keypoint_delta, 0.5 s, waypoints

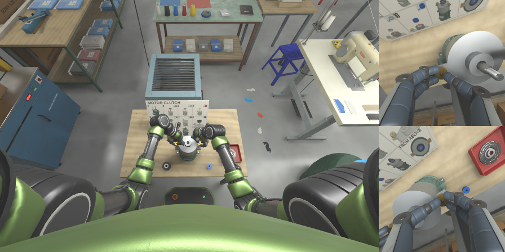R 63 882 336, 1 100 -1, 88 -1 -48, 7, tips 0 -11 141, 12 11 145, -12 15 146. L -80 882 332, 0 100 1, 93 0 -37, 7, tips 0 11 141, 12 -13 145, -12 -12 145. Base. Head 0 63. Camera 1824, 0 89 45, 100 0 0

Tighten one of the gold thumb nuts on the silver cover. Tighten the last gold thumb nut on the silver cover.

R500501499509500505487501499t500520490i500480490m500475488 L501500501490501494511501502t500479489i500520490m500522490 B500500500
